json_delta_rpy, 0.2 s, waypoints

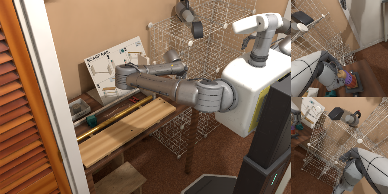R 355 -512 240, 0 0 -100, 100 0 0, 104, tips 9 -10 133, 25 112 135, 7 113 135, -11 113 131. L 534 -94 118, 0 0 -100, -35 94 0, 20, tips 16 -33 134, 25 -71 136, 7 -67 134, -11 -63 132. Base. Camera -406 933 1107, 61 -49 -63, -63 -77 -1

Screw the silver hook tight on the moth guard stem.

{"right": {"position": {"x": 0.0, "y": 0.3, "z": 0.2}}, "left": {"position": {"x": -0.4, "y": 0.0, "z": -0.2}, "rotation": {"roll": 0.0, "pitch": 0.1, "yaw": -0.1}, "grip": 0.16, "thumb": {"thumb_x": -0.5, "thumb_y": -0.9, "thumb_z": -0.4}, "index": {"index_x": 0.0, "index_y": 1.0, "index_z": -0.5}, "middle": {"middle_x": 0.0, "middle_y": 0.1, "middle_z": 0.0}, "ring": {"ring_x": 0.0, "ring_y": 0.1, "ring_z": 0.0}}, "base": {"forward": -0.1, "left": -0.1, "turn_left": 0.0}}
